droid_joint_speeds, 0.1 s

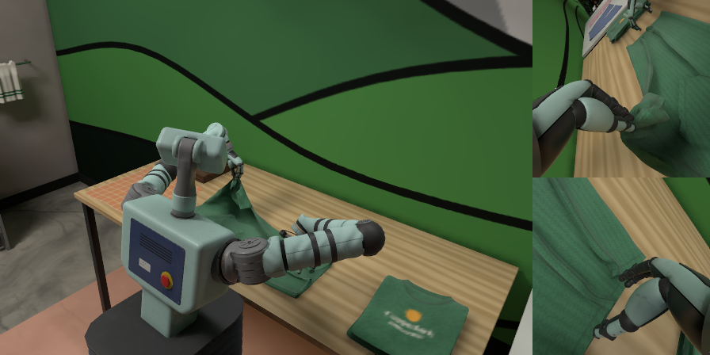R joints 99 70 -101 127 -137 73 -113, 439 -181 63, -27 0 -96, 96 0 -27, 70, tips 12 -2 104, 18 81 105, 4 80 105. L joints 73 55 -28 56 139 -117 -26, 609 308 188, 0 -2 -100, -18 98 -2, 0, tips 13 -32 106, 18 -43 106, 7 -43 108. Torso joints 199. Base. Camera -587 -801 1020, 70 55 -45, 63 -78 3

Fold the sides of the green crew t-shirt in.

[0.00, 0.00, 0.00, 0.00, 0.00, 0.00, 0.00, 0.13, 0.000, 0.000, 0.000, 0.000, 0.000, 0.000, 0.000, 0.000, 0.000, 0.13, -0.09, -0.02, -0.25, -0.03, -0.06, -0.08, 1.00, 0.000, 0.000, 0.000, 0.000, 0.000, 0.000, 0.000, 0.000, 0.000, 0.000, 0.000, 0.000, 0.00]
